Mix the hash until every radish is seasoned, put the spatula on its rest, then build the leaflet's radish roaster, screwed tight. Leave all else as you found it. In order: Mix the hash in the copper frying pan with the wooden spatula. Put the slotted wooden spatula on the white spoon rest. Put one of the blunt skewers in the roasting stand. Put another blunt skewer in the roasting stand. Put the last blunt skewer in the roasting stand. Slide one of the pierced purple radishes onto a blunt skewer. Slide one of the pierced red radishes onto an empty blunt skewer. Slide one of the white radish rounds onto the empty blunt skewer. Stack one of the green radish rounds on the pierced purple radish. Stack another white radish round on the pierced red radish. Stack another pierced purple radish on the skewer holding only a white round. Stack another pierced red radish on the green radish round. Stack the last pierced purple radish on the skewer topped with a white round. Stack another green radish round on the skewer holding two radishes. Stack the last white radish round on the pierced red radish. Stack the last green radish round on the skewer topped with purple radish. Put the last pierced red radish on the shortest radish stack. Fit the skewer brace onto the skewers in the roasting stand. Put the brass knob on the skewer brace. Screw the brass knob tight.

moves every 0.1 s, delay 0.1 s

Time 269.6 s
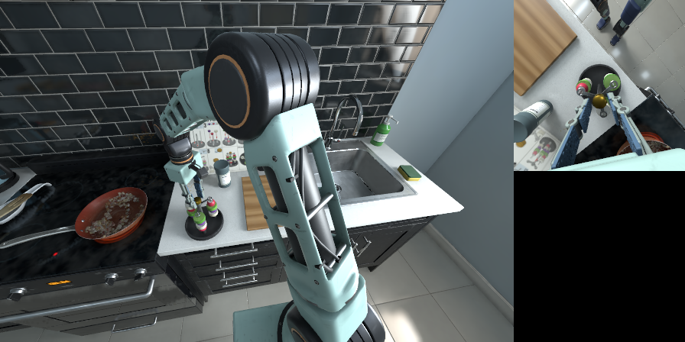C542 R444628352500600500465500406039e499516297

R500500500500473500500
R500500500500453500500
R501500500500444500500
R501500500500442500500e511502510
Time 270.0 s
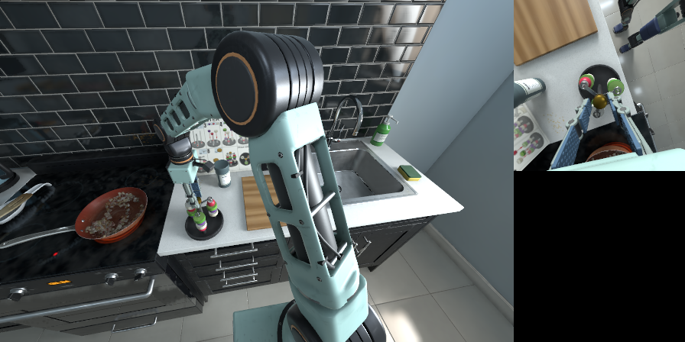C542 R444628352500600500512500401039e500516298

R500500500500441500500
R500500500501441500500
R500500500501442500500
R500500499500442500500e511504512
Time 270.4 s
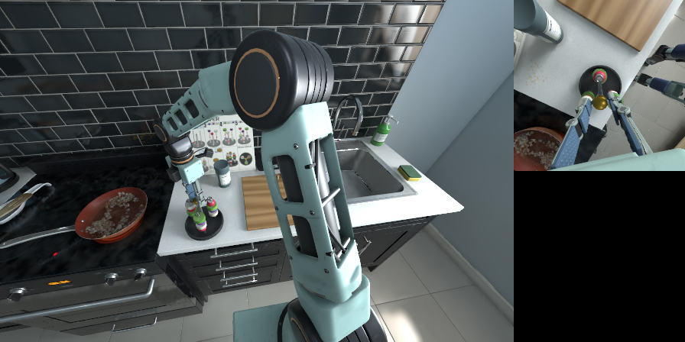C542 R444627352500600500584500446039e504517302

R500500500500442500500
R500500501500443500500
R500500499500442500500
R500500500500441500500
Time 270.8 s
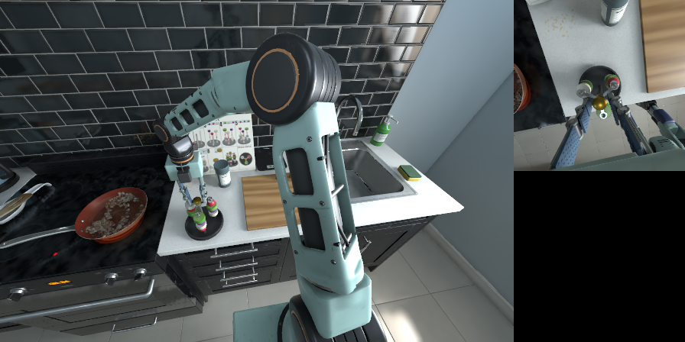C542 R444627352500600500596500529039e509518307

R501500500501442499500e512507514
R500500500501442500500
R500500500500442500500
R500500500500442499500
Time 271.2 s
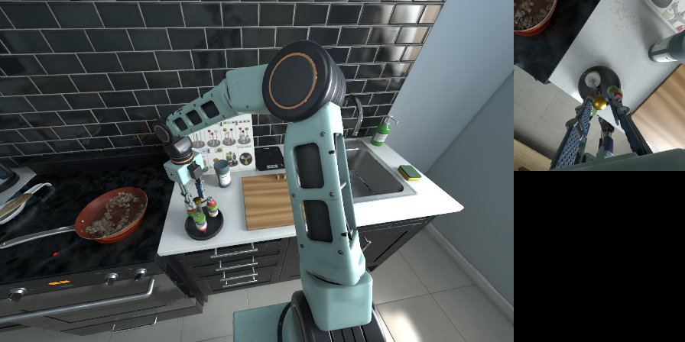C542 R444627352500600500539500592039e514521312

R500500500500441500500
R500500500500442500500e513512516
R501500500500442500500
R500501500500443500500
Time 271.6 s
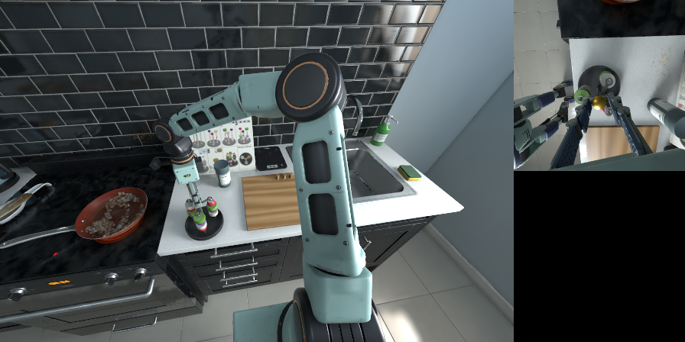C542 R444627352500600500454500589039e519525318

R500501500500442500500
R500500500500442500500e511516516
R500500500500442500500
R500500500501448500477
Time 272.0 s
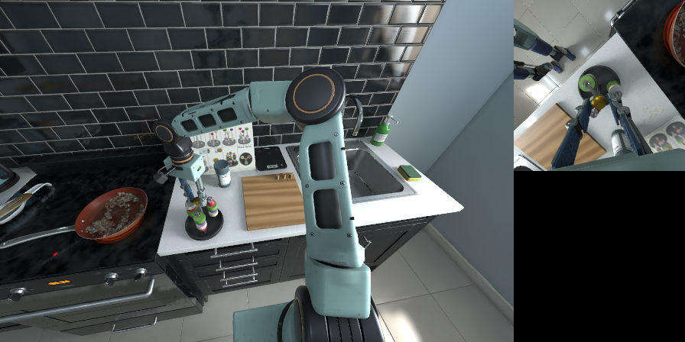C542 R444627352500600500402500522039e524532325

R500500500501469500500
R500500499500489500500
hold
hold
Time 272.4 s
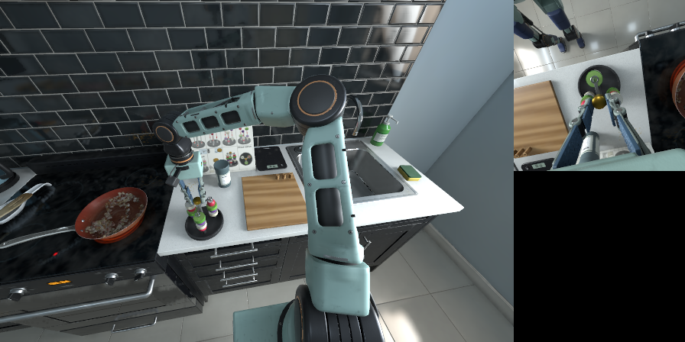C542 R444627352500600500401500483029e526535328

hold
R500500500500506500500
R500500500500527500500e497495495
R500500500500547500500
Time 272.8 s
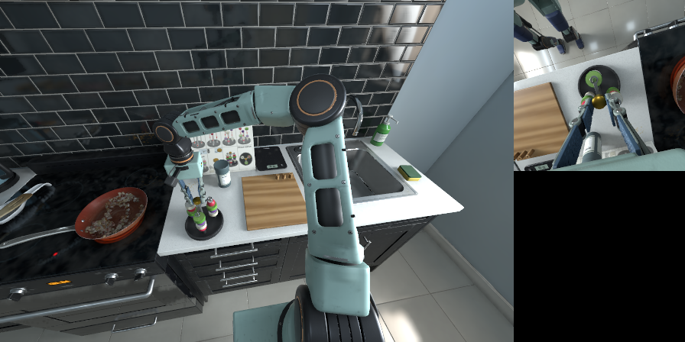C542 R444627352500600500400500492029e526535328

R500501500499556500500
R500501500500558500500
R499501500500558500500e489485485
R499501500500557500500
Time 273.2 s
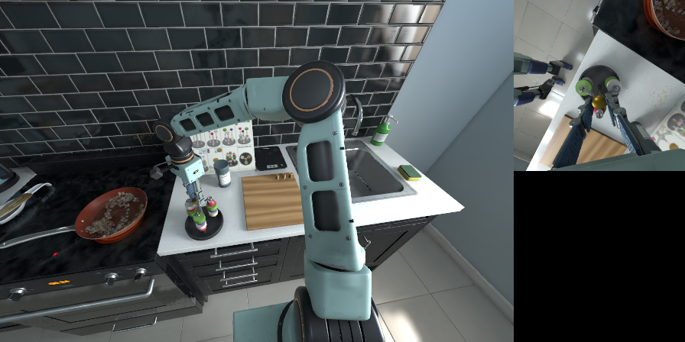C542 R444627352500600500427500568028e522529322

R499501500500558500500
R499501500500559500500
R499501501499558500500e489492488
R499501501499558500500
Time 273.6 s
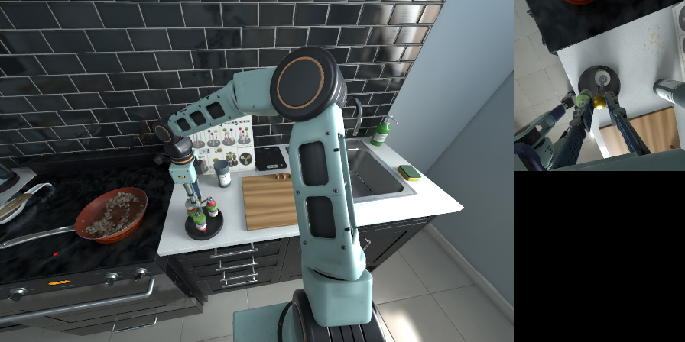C542 R444627352500600500505500600028e517523315

R499502501500558500500
R499502501500557500500
R499502501500558500500
R499502502500558500500e490496491
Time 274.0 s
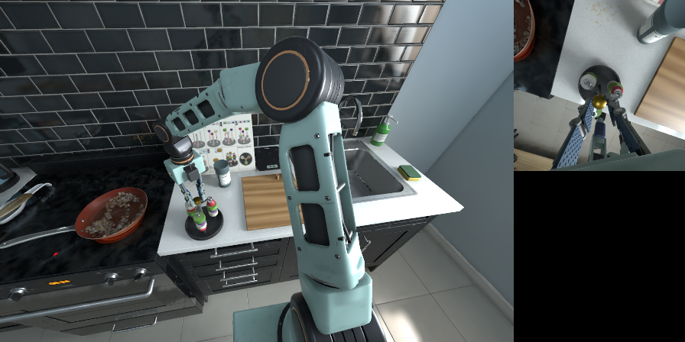C542 R444627352500600500580500561028e512520310

R499502502499558500500
R499501502499558500500
R499501502500558500500
R499501502500558500500
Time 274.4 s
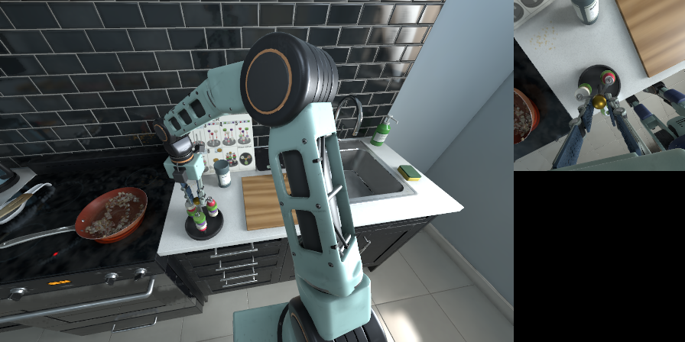C542 R444627352500600499597500477028e507518305

R499501502500558500500
R499501502500559500500
R499501502500558500500e492499493
R500501502500558500500
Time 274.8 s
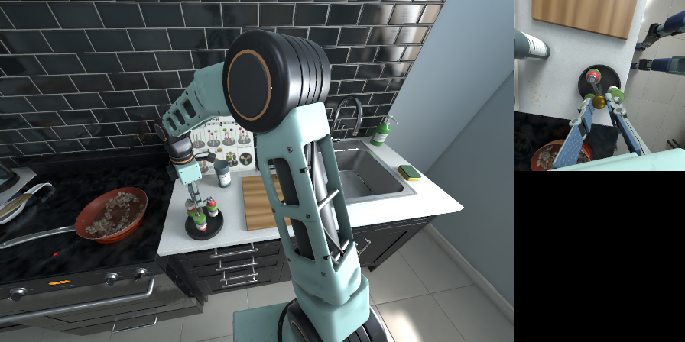C542 R444627352500600500545500411028e503516301

R500501502500558500500
R500501502499553500500
R499501501499531500500
R499501501500511500500
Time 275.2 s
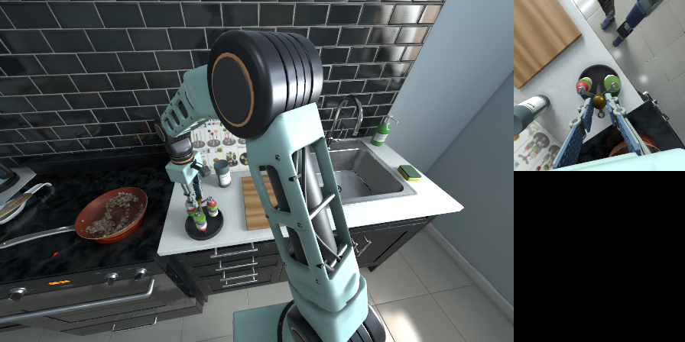C542 R444627352500600500468500405028e499515297

hold
hold
R500501501500499500510
hold
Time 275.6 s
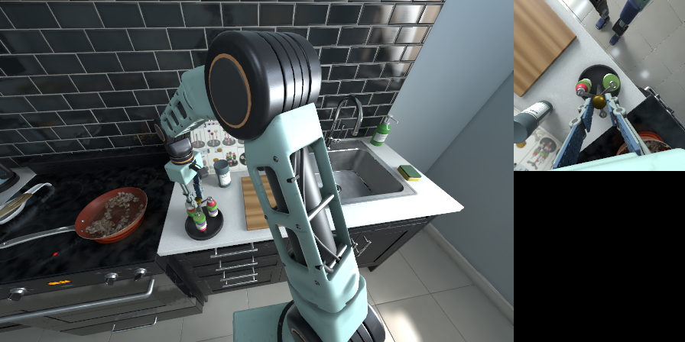C542 R444627352500600500465500407029e499515297

hold
hold
R500500500500494499500
R500500500500473499500
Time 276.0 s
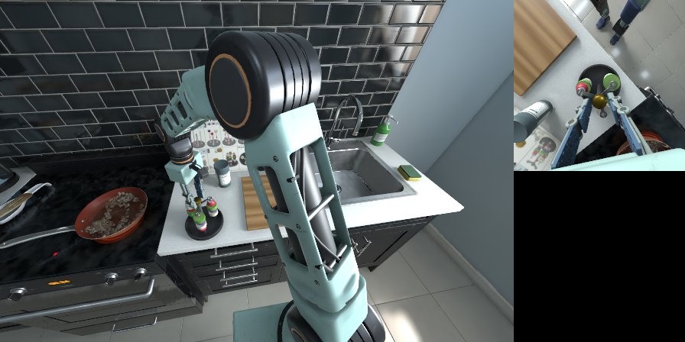C542 R444628352500600500466500406039e499515297

R500501500500452500500
R500500500500444500500
R500500500500443500500e511502511
R500500500501442500500
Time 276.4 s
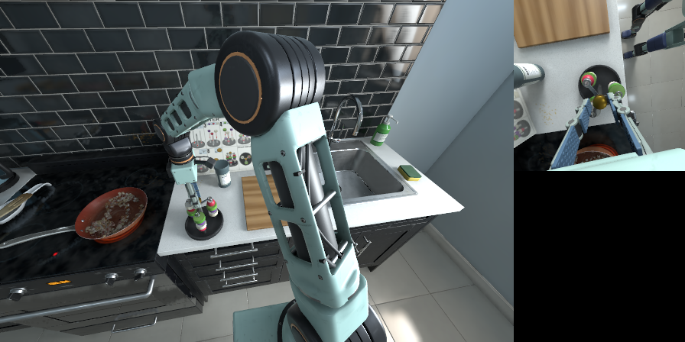C542 R444628352500600500534500406039e501516299

R501500500501442500500
R500500500500441500500
R500500500500442500500
R500500500500443500500e511504512
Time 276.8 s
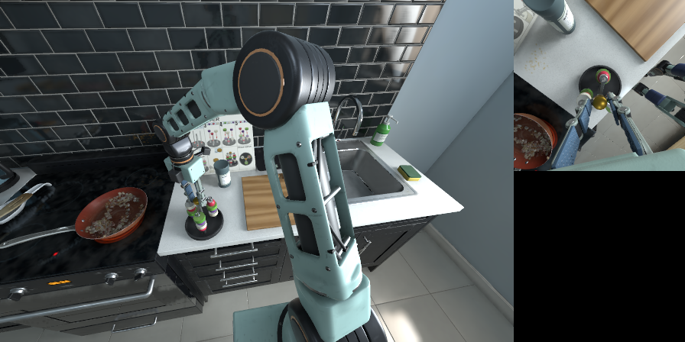C542 R444628352500600500594500466039e505517303

R500500499500442500500
R500500500500442500500
R500500500500441500500
R500499500501442500500
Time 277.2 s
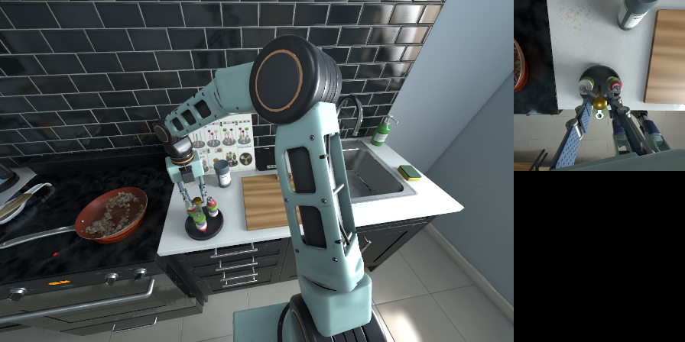C542 R444628352500600500587500550039e510519308

R501500500501442500500e512509514
R501500500500443499500
R500500501500442499500
R499500500500442500500
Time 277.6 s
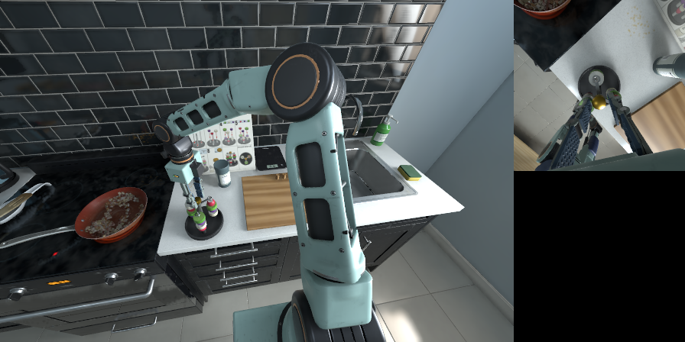C542 R444627352500600500517500598039e515522313

R500501499500442500500e513511517
R501501500500442500500
R500500500500442500500
R500500500500443500500
